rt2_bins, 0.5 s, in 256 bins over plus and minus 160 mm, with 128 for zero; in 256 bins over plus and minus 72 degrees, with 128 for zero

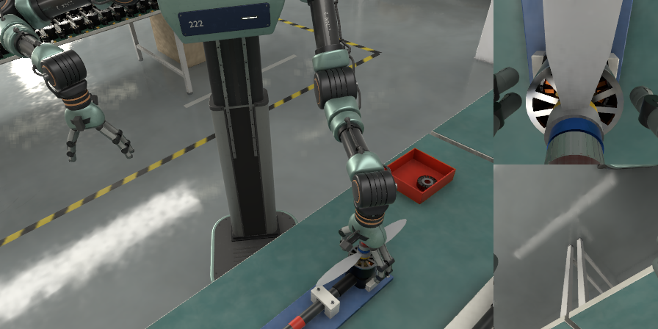R 322 -352 294, 0 0 -100, 0 100 0, 126, tips 0 -75 146, 12 74 147, -12 74 147. L 561 271 77, -1 0 -100, -83 -56 0, 91, tips 0 55 145, 12 -54 147, -12 -54 147. Base. Camera 1121 46 868, -77 -3 -64, 4 99 -10

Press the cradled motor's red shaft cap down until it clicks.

0 128 128 128 128 128 128 0 128 128 128 128 128 128 128 128 128 128 128 123 128 128 128 70 128 128 128 128 128 128 128 128 128 128 128 128
